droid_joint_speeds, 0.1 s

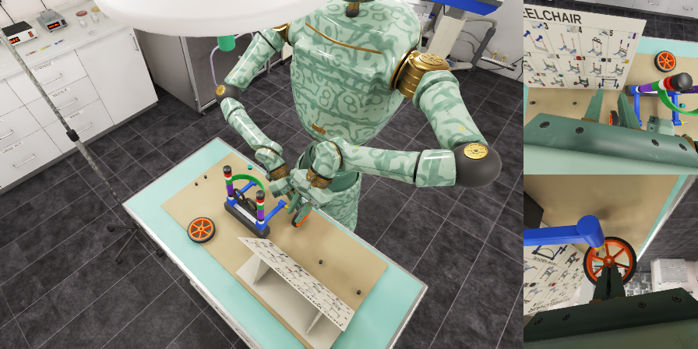R joints 58 17 -88 95 64 -36 -12, 412 132 97, 12 79 -61, -98 -2 -22, 3. L joints 104 47 -113 125 69 -75 -78, 500 173 209, 52 -9 -85, -17 -99 0, 27. Torso joints 300. Base. Camera 878 424 958, -44 -44 -78, -69 73 -2

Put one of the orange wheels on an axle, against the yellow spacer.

[-0.07, 0.06, 0.04, 0.01, -0.11, 0.05, 0.00, 1.00, 0.00, 0.01, 0.00, 0.00, 0.00, 0.01, -0.01, 0.76, 0.000, 0.000, 0.000, 0.00]
